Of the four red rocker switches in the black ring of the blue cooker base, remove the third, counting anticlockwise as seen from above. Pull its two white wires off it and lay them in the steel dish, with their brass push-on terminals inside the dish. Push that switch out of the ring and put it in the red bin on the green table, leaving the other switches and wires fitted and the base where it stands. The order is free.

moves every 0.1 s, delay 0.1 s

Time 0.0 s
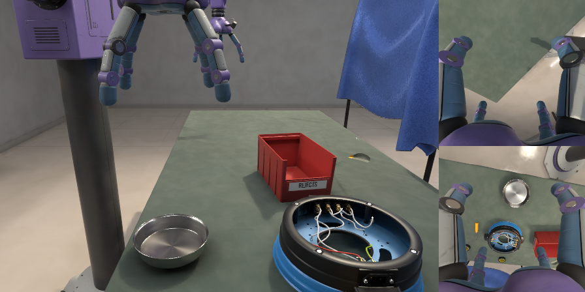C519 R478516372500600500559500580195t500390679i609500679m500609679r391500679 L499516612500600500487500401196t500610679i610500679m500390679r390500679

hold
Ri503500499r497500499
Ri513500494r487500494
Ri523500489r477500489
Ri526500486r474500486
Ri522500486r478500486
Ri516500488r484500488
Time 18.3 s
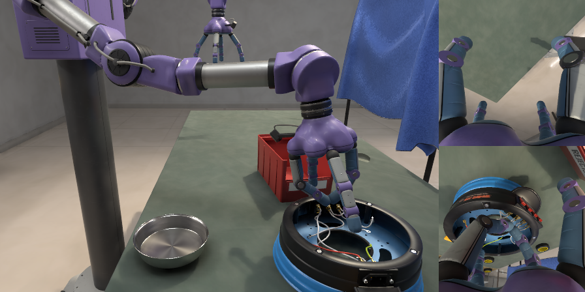C519 R557578389520597486598480502000t500491673i618500676m500505670r382500676 L499516612500600500487500401196t500610679i610500679m500390679r390500679

Rt500491504i496500502m500513507r504500502
Rt500494503i508500497m500508505r492500497
Rt500507496i514500494m500490495r486500493
Rt500519488i511500495m500474482r489500494
Rt500520488i502500499m500473481r497500498
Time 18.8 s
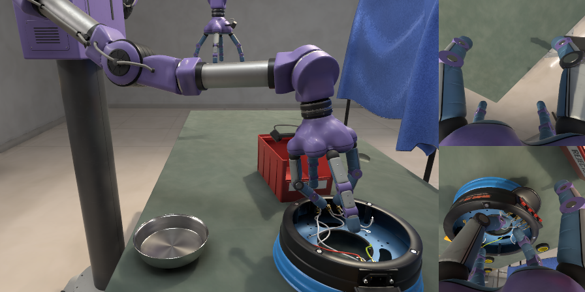C519 R557578389520597486598480502013t500483677i615500678m500515676r385500678 L499516612500600500487500401196t500610679i610500679m500390679r390500679

Rt500512493i496500502m500484488r505500502
Rt500505497i491500504m500492495r509500504
Rt500499500i491500504m500500499r509500504
Rt500493503i491500504m500508505r509500504
Rt500491504i496500502m500512506r504500502
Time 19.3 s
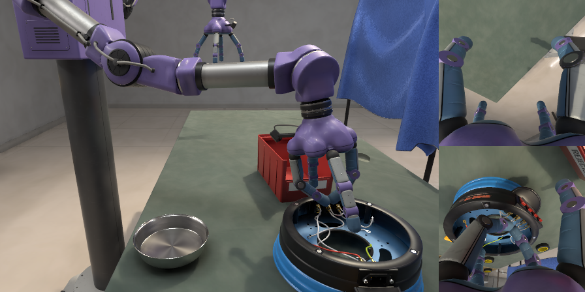C519 R557578389520597486598480502000t500491673i615500677m500506670r385500677 L499516612500600500487500401196t500610679i610500679m500390679r390500679

Ri506500497m500511506r494500497
Rt500506497i514500493m500493496r486500494
Rt500518490i512500494m500477485r487500494
Rt500521487i504500498m500471480r496500498
Rt500513491i496500502m500481486r504500502
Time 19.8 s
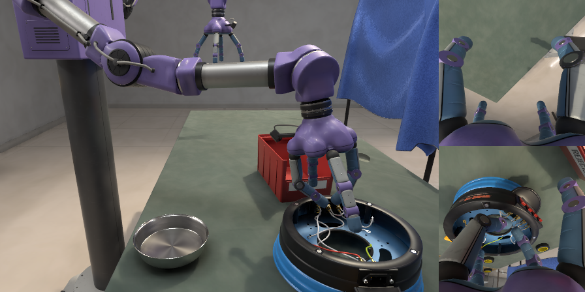C519 R557578389520597486598480502000t500490673i622500674m500507671r378500674 L499516612500600500487500401196t500610679i610500679m500390679r390500679

Rt500506496i491500504m500490494r509500504
Rt500499500i491500504m500499499r509500504
Rt500494503i491500504m500507504r509500504
Rt500491504m500512506
Ri505500498r495500498
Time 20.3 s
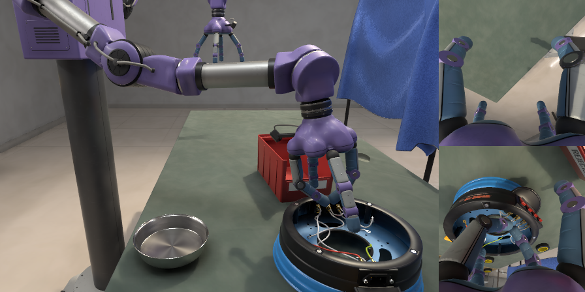C519 R557578389521597486598480502000t500489674i613500678m500507671r386500678 L499516612500600500487500401196t500610679i610500679m500390679r390500679

Rt500505497i513500494m500494496r487500494
Rt500517490m500477485
Rt500521487i505500498m500471480r496500498
Rt500514491i497500501m500481486r503500501
Rt500508495i491500504m500489492r509500504
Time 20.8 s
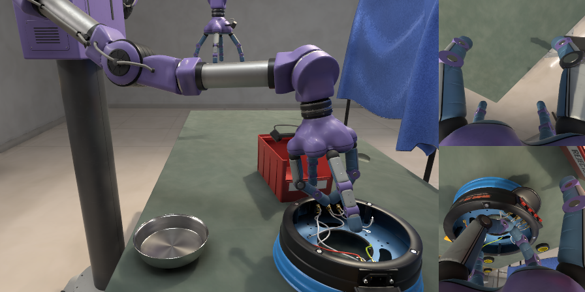C519 R557578389520597486598480502000t500491672i623500674m500505670r377500674 L499516612500600500487500401196t500610679i610500679m500390679r390500679

Rt500502499i491500504m500497498r509500504
Rt500496502i491500504m500505503r509500504
Rt500491504i491500504m500512507r509500504
Ri503500499r497500499
Rt500502499i512500494m500498499r488500494
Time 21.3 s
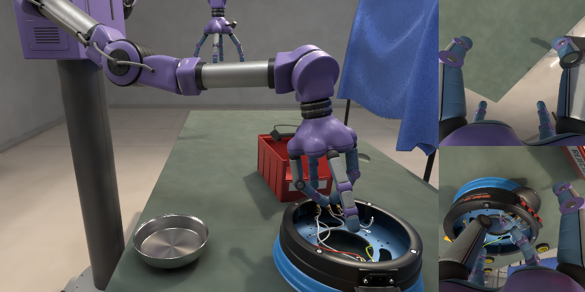C519 R557578389520597486598480502002t500488675i611500679m500509673r389500679 L499516612500600500487500401196t500610679i610500679m500390679r390500679

Rt500515491i514500493m500480486r486500493
Rt500521487i507500497m500471479r493500497
Rt500515490i499500501m500479484r501500501
Rt500508495i491500504m500487492r508500504
Rt500503497i497500501m500494495r502500501
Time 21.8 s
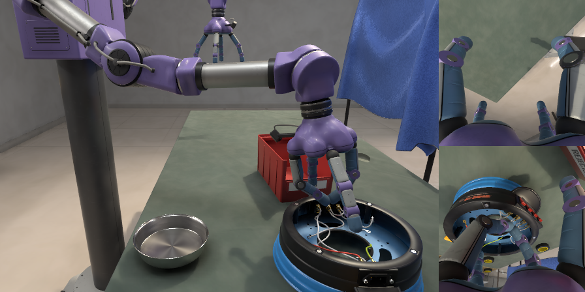C519 R557578389520597486598480502000t500492672i622500674m500505670r378500674 L499516612500600500487500401196t500610679i610500679m500390679r390500679

Rt500492502i514500492m500507503r486500492
Rt500485505i522500487m500520508r476500485
Rt500484505i525500483m500522509r479500486
Rt500490504m500516507r484500488
Ri510500492
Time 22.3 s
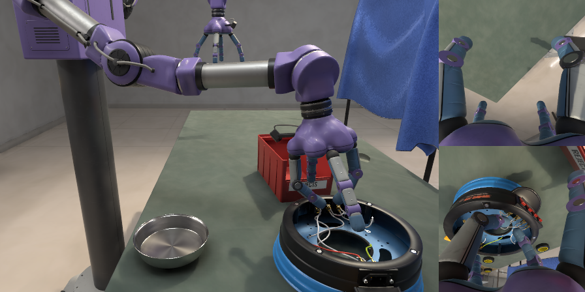C519 R557578389521597486598480502022t500478677i636500665m500520676r363500665 L499516612500600500487500401196t500610679i610500679m500390679r390500679

Rm500501501
hold
Rm500499500
Rm500499500
Rt500502501m500497500
Rt500509501m500495500
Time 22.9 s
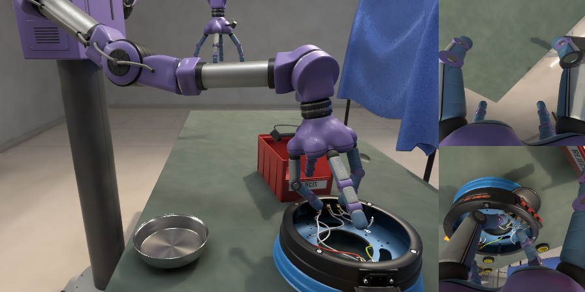C519 R557578389520597486598480502031t500475678i646500657m500525679r354500658 L499516612500600500487500401196t500610679i610500679m500390679r390500679

Rt500504500m500494499
Rt500506499m500494499
Rt500502499m500498499
Rt500505498i497500503m500495497r502500502
Rt500500499i500500501m500499500r501500500
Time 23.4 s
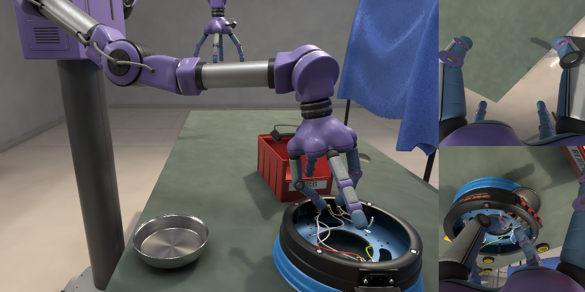C519 R557578389520597486598480502017t500482678i646500657m500519678r354500658 L499516612500600500487500401196t500610679i610500679m500390679r390500679

Rt500502499i497500503m500495498r502500501
Rt500502499i495500505m500495498r506500505
Ri492500507r506500505
Rt500502499i492500507r505500504
Rt500497502i506500495m500505503r491500492
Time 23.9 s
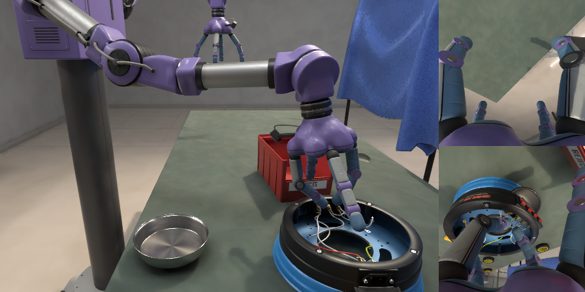C519 R557578389520597486598480502007t500486677i639500663m500513675r364500666 L499516612500600500487500401196t500610679i610500679m500390679r390500679

Rt500499501i506500495m500501501r491500492
Rt500501499i502500498m500498499r495500496
Rt500499500i504500496m500502501r493500494
Rt500502499i501500499m500499499r495500495
Rt500502499i496500503m500498499r499500499
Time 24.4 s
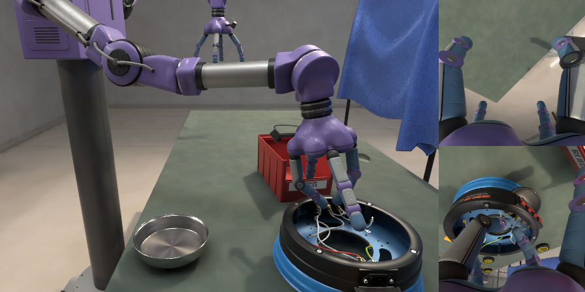C519 R557578389520597486598480502010t500485677i642500661m500514676r360500663 L499516612500600500487500401196t500610679i610500679m500390679r390500679

Rt500503499i492500506r505500504
Rr505500504
Ri492500506r504500503
Ri492500505
Ri492500505r501500501
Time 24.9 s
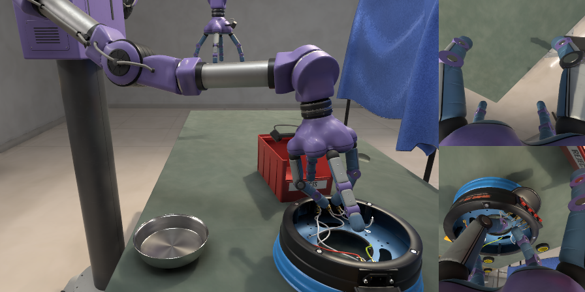C519 R557578389520597486598480502005t500487676i634500667m500512675r367500668 L499516612500600500487500401196t500610679i610500679m500390679r390500679

Rt500497503i506500496m500505504r491500493
Rt500497502i516500489m500504502r486500489
Rt500501499i509500494m500498499r491500493
Rt500500501i509500492m500501500r493500493
Rt500503499i502500499m500497499r498500498
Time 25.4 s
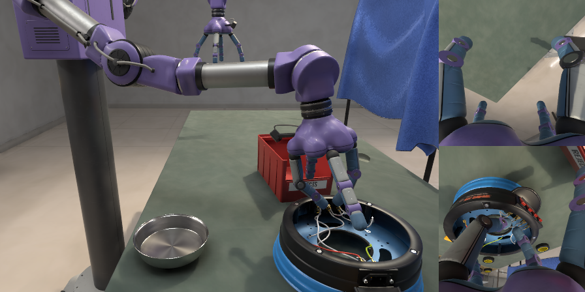C519 R557578389520597486598480502009t500485678i641500662m500514677r358500661 L499516612500600500487500401196t500610679i610500679m500390679r390500679

Rt500503499i494500504m500496499r503500502
Rr505500504
Rt500499502i503500497m500503503r497500497
Rt500498501i507500494m500503501r491500492
Rt500498502i509500493m500503503r489500491
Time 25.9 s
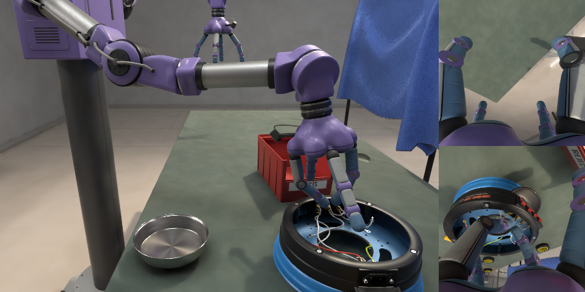C519 R557578389520597486598480502004t500488678i640500662m500512677r364500666 L499516612500600500487500401196t500610679i610500679m500390679r390500679

Ri504500497m500501501r490500491
hold
Rr496500497
hold
hold
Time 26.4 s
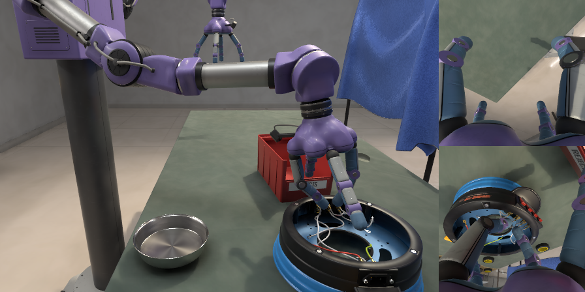C519 R557578389520597486598480502008t500487679i646500657m500514679r356500659 L499516612500600500487500401196t500610679i610500679m500390679r390500679

R500501500499499500500r499500499
R500502499498495501500
R501503499498492503500
R502503499497490504500
R502504499497489504500
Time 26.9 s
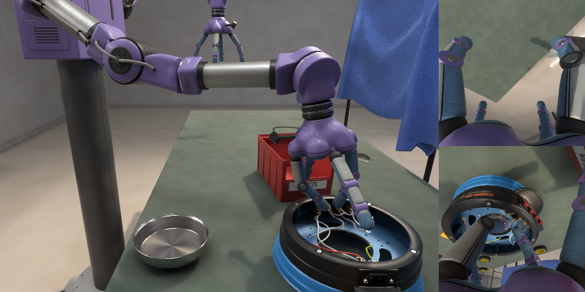C519 R557579389519597485598482510008t500487679i646500657m500514679r354500657 L499516612500600500487500401196t500610679i610500679m500390679r390500679

R501505499497491503500
R501506499
R501506500499498500500
R501505499
R501505499500499500500t500499500
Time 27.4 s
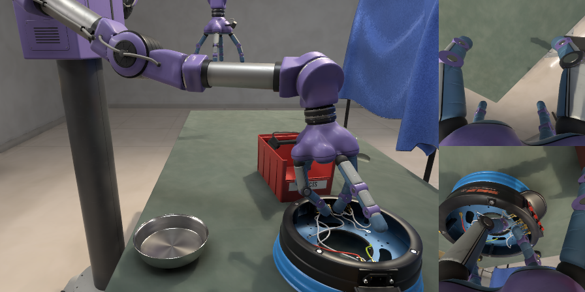C519 R558582388517597484597486522007t500487679i646500657m500514679r354500658 L499516612500600500487500401196t500610679i610500679m500390679r390500679

R501504499
hold
R500502500t500499501
R500502500m500501501
hold
Rt500504501m500497501
Rt500505500m500496501
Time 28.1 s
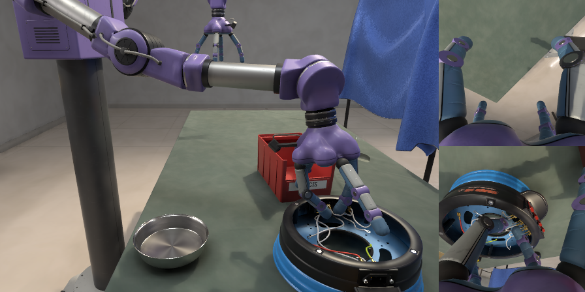C519 R558583388517597484597486522006t500487679i646500657m500513678r354500658 L499516612500600500487500401196t500610679i610500679m500390679r390500679

Rt500505500m500496500
Rt500506499m500494500
Rt500507499m500493501
Rt500508500m500493501
Rm500493498
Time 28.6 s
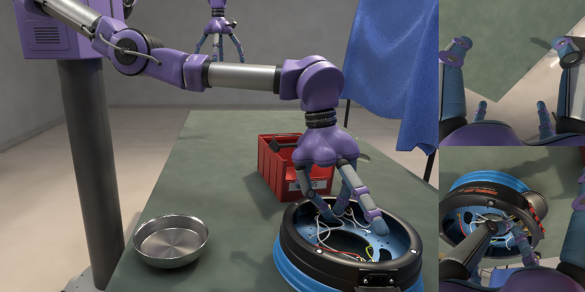C519 R558583388517597484597486522000t500491681i646500657m500509681r354500658 L499516612500600500487500401196t500610679i610500679m500390679r390500679

Rt500509494i496500503m500489495r504500503
Rt500510493i493500506m500486493r507500506
Rt500510494i492500506r508500506
Ri492500506r508500506
Ri492500506r508500506
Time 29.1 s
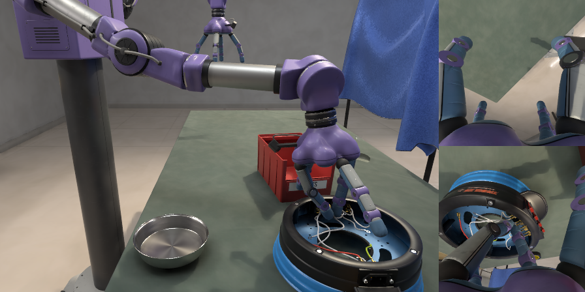C519 R558583388517597484597486522000t500492682i640500662m500506682r360500662 L499516612500600500487500401196t500610679i610500679m500390679r390500679

Ri492500505r508500505
Ri492500505r508500505
Ri492500505r508500505
Ri493500504r507500504
R500501497i494500504r507500504
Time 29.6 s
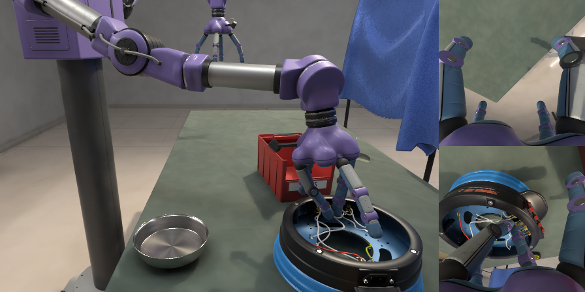C519 R558583388517597484597486522000t500492682i629500670m500506682r372500670 L499516612500600500487500401196t500610679i610500679m500390679r390500679

R500500495i494500503
R499497493r503500502
R499493491
R500487493
R501481497
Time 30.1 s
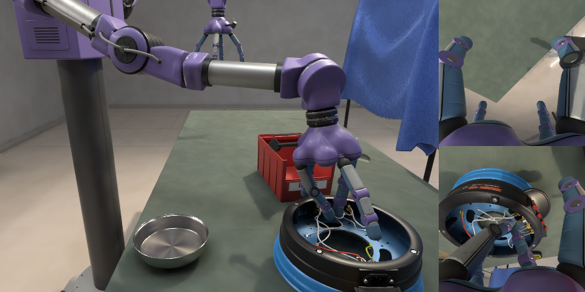C519 R558582386517597484597486522000t500492682i621500674m500506682r378500674 L499516612500600500487500401196t500610679i610500679m500390679r390500679

R500478500
R500477500
R500480500
R500485499
R500492500
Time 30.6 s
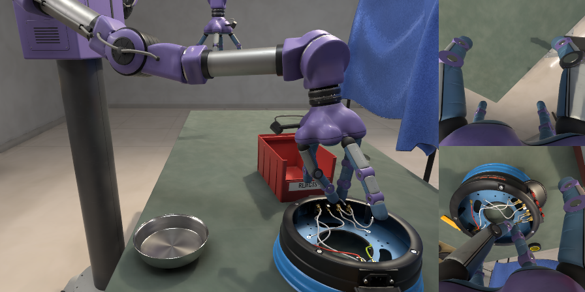C519 R558571385518597484597486522000t500492682i620500674m500506682r379500674 L499516612500600500487500401196t500610679i610500679m500390679r390500679

hold
hold
hold
R489500499500501500500
R476500497501502500500
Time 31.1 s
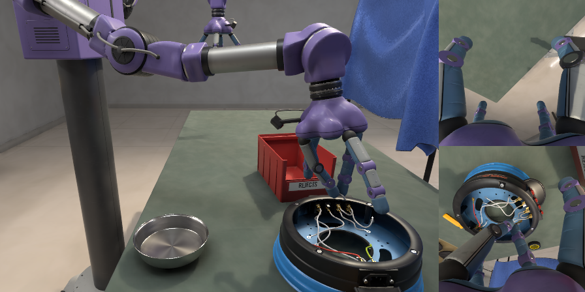C519 R558569385517597484597486522000t500492682i620500674m500506682r379500674 L499516612500600500487500401196t500610679i610500679m500390679r390500679

R463502496501502501500
R456501496501503501500
R450502496502504501500
R447502495502504501500
R446502494502503501500
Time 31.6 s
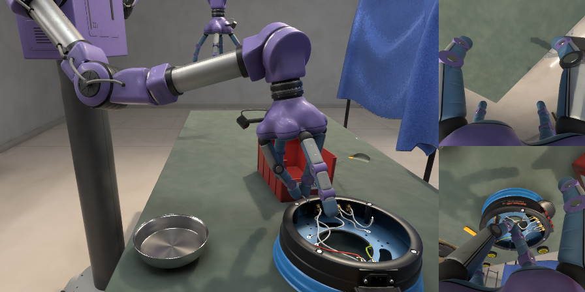C519 R536569383517597484598486516000t500492682i621500674m500506682r379500674 L499516612500600500487500401196t500610679i610500679m500390679r390500679

R446501495503503501500
R446501495503504501500
R446502494503504502500
R445502494503504502500
R446501494503504501500
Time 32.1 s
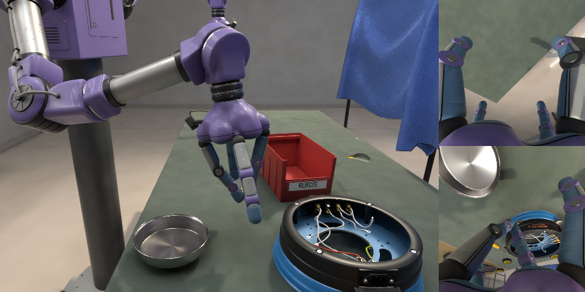C519 R507569381515598486599486509000t500492682i621500674m500506682r379500674 L499516612500600499487500401196t500610679i610500679m500390679r390500679

R450501495503503501500
R456501496503503502500
R460502497502503502500
R465505497502502501500
R469509497502502501500
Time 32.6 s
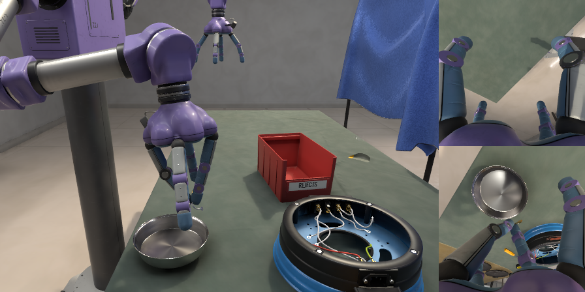C519 R483570379514598487599486503000t500492682i621500674m500506682r379500674 L499516612500600500487500401196t500610679i610500679m500390679r390500679

R471512497503502501500
R479525498
R489540499
R496540500
R498529500
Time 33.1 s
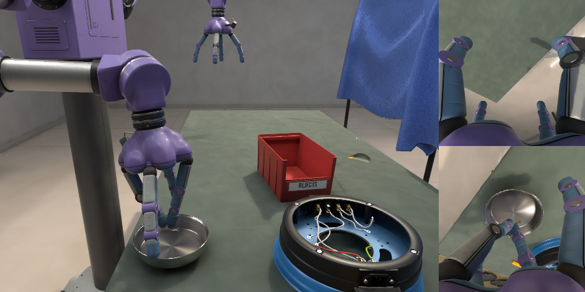C519 R472584378513599489599487501000t500492682i621500674m500506682r379500674 L499516612500600500487500401196t500610679i610500679m500390679r390500679

R500517500
R500511500
R500506500
hold
hold
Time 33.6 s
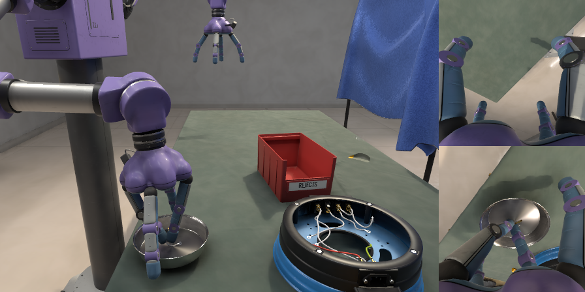C519 R472591378513599489599487501000t500492682i621500674m500507682r379500674 L499516612500600500487500401196t500610679i610500679m500390679r390500679

hold
Rm500487494
Rt500506496i505500498m500492496r496500498
Rt500496498i516500491m500503498r485500491
Rt500489497i518500489m500514497r484500490
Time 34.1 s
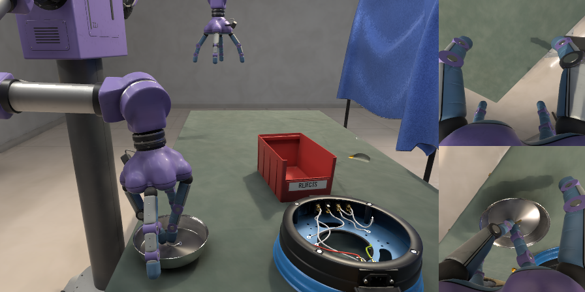C519 R472591378513599489599487501000t500491682i623500673m500505682r377500674 L499516612500600500487500401196t500610679i610500679m500390679r390500679

Rt500487498i516500489m500517497r484500489
Rt500486499i513500490m500520498r487500489
Rt500494499m500510500
Rt500499499m500503500r494500495
hold
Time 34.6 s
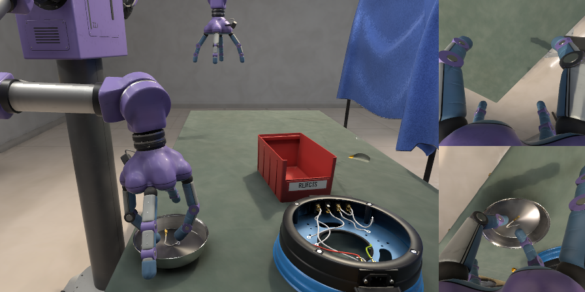C519 R472591378513599489599487501028t500476679i646500658m500524679r356500659 L499516612500600500487500401196t500610679i610500679m500390679r390500679

Rt500502500m500498500
hold
hold
hold
hold
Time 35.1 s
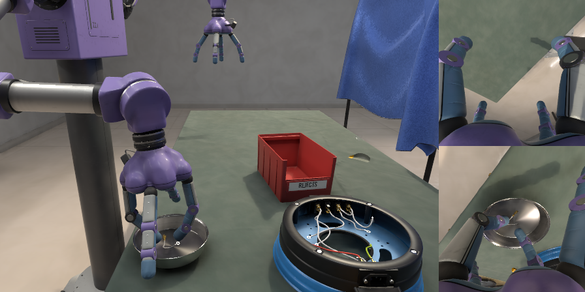C519 R472591378513599489599487501023t500478679i646500657m500522679r354500657 L499516612500600500487500401196t500610679i610500679m500390679r390500679

hold
R500489500t500490500m500510500
R500476500t500481500m500519500
R500464499
R500459499
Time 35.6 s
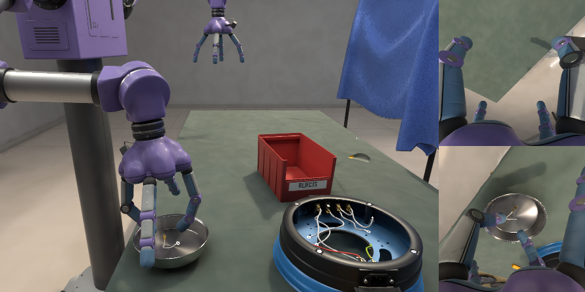C519 R472584378513599489599487501047t500466679i646500658m500532678r354500657 L499516612500600500487500401196t500610679i610500679m500390679r390500679

R507458502500497500500
R518461506499491501500
R525472507498487502500
R527488507498487501500
R527499507498487501500
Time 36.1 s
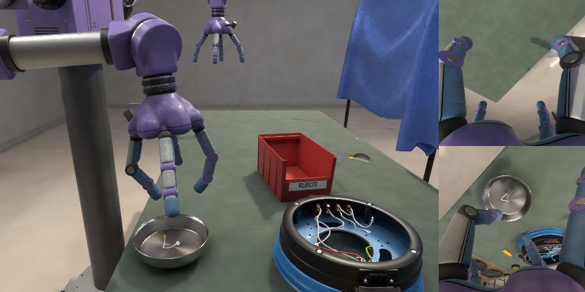C519 R480566380514598489598488514061t500460679i646500658m500540679r354500657 L499516612500600500487500401196t500610679i610500679m500390679r390500679

R530503508497485501500
R534503510496483501500
R536504511496482501500
R537504511496481501500
R537504511495481501500
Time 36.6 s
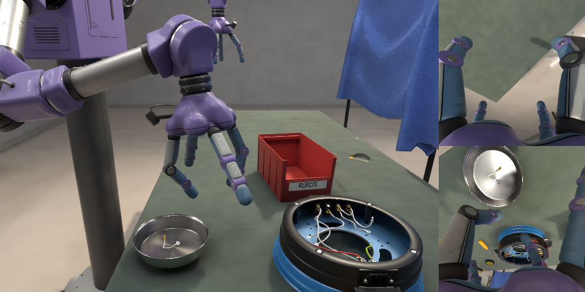C519 R497567384515598489590491543061t500460679i646500658m500540679r354500657 L499516612500600500487500401196t500610679i610500679m500390679r390500679

R538503511495481501500
R537503512496481501500
R537504511496481501500
R537504511496481501500
R538503511496482500500
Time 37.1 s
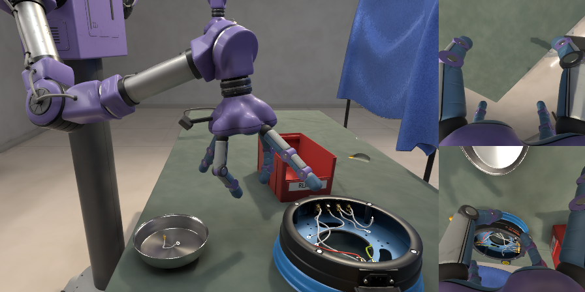C519 R517568389516598489569497572061t500460679i646500658m500540679r354500657 L499516612500600500487500401196t500610679i610500679m500390679r390500679

R537503511496482500500
R537503511496481500500
R537504512496481500500
R537504512496481500500
R537503511496481501500
